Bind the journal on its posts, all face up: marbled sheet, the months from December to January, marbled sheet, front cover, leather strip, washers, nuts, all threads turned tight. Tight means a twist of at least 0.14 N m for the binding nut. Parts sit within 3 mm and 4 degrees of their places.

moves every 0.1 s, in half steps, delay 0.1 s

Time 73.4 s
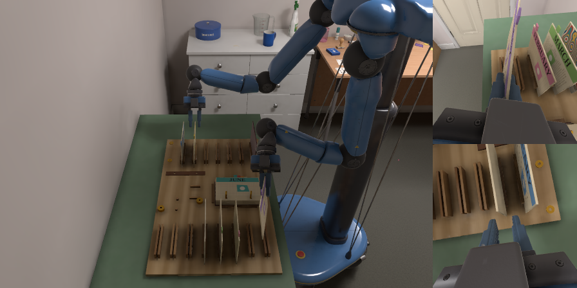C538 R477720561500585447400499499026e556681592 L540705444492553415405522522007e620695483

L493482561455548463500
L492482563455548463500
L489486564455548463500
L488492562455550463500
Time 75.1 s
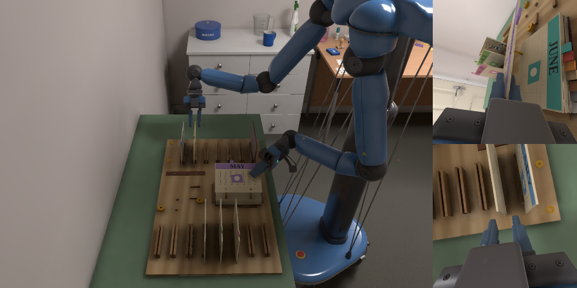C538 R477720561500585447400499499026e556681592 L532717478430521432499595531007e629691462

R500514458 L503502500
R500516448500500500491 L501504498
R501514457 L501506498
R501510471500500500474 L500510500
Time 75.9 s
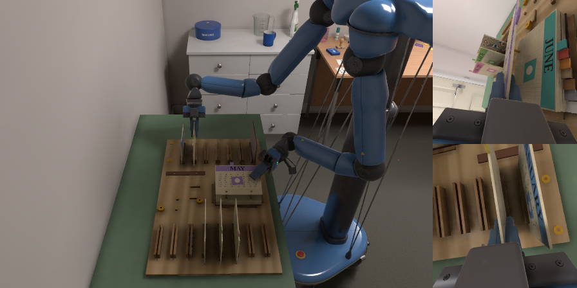C538 R477725548500585447400500499006e556681587 L533721478431521431498595530007e628691463

L500526500
L501524498
L500516500
hold
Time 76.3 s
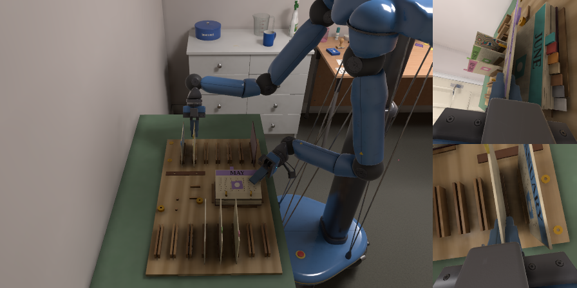C538 R477725548500585447400500499006e556681587 L533726478431521431499595531007e627691464

hold
hold
L501498498500500500510
L501498498500500500509
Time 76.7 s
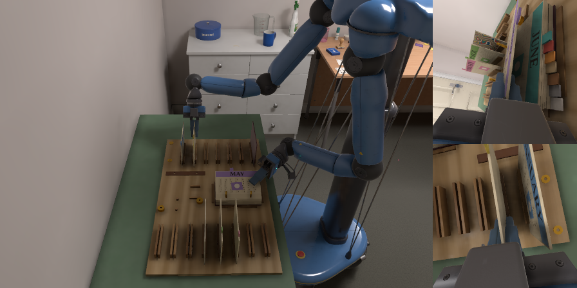C538 R477725548500585447400500499006e556681587 L533727478431521431499595531007e627692464

hold
L500500500
hold
hold
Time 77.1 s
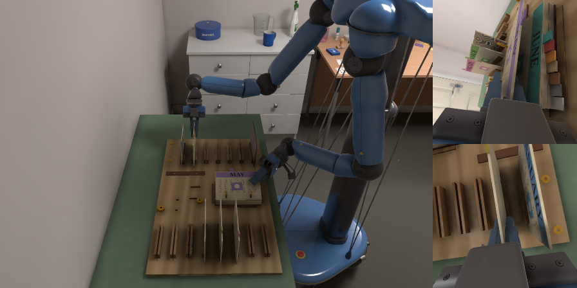C538 R477725548500585447400500499006e556681587 L533727478431522431499595531016e627691464

R500490500 L507500500500496500500
R500472500 L520500499500490500500
R500448500 L534500500500484500500
R500426500 L552500500500478500500
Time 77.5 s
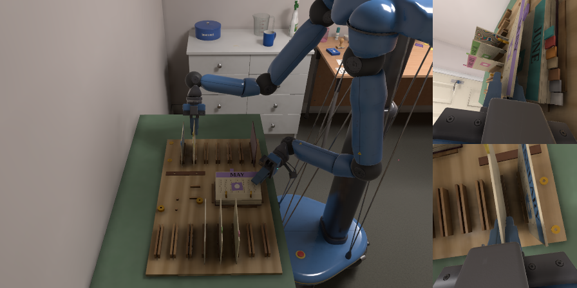C538 R477721548500585447400500499006e556681587 L536727478434521428497595531016e626692464

R500434500 L554498499500478500500
R500468500 L542498500500482500500
L526500499500486500500
R500500500 L510500500
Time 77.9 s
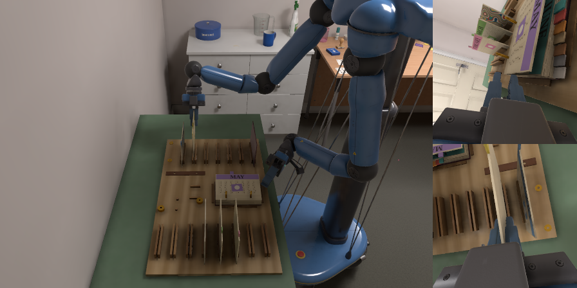C538 R477710548500585447400500499006e554680587 L546727478445521419493595530016e622692463

hold
hold
hold
L502484494502498501511
R502498497500502500500 L502468484505492506500
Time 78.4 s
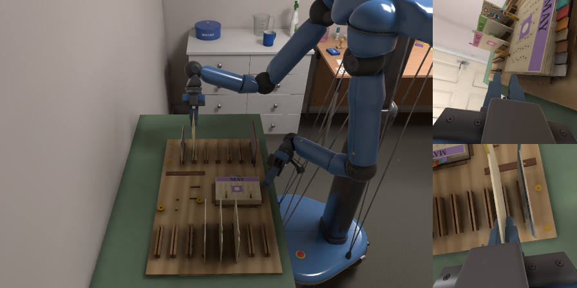C538 R477710548500585447400500499006e554680587 L546727478447522418492595530016e622692463

R512492484495508497500 L495448462513480516500
R524488466490516490500 L486432441519470526500
R546488435483530483500 L472432421526460533500
R565488409479542475500 L458440411529456538500
